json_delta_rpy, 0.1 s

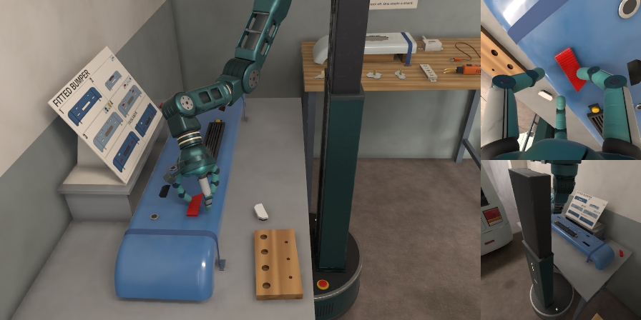R 289 497 150, -5 1 -100, 48 -88 -3, 61, tips 0 -39 153, 33 19 152, -33 19 152. Base. Camera 72 1341 845, 11 -82 -56, -99 -9 -6

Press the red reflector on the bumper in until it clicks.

{"arm": {"position": {"x": -3.4, "y": -0.3, "z": -1.6}, "rotation": {"roll": -0.2, "pitch": 1.1, "yaw": -0.1}}}
